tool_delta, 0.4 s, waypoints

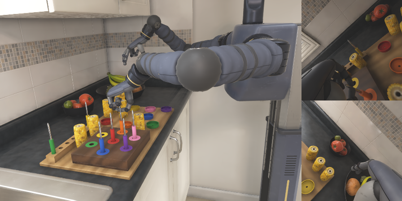R -89 191 1266, 0 100 0, -100 0 8, 96, tips 15 -12 123, 23 106 124, 6 106 125, -10 40 66, -21 39 60. L -133 310 836, -10 99 0, 95 10 -31, 0, tips 17 -37 106, 19 -53 109, 7 -45 65, -10 -42 58, -22 -41 52. Base. Camera 437, -2 31 95, 100 6 0

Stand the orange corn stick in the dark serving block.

R500500500500500500500t500500500i500500500m500500500r499500500l500500500 L500499493500500500505t500506500i500496500m500500500r500501500l501500500 B500500500
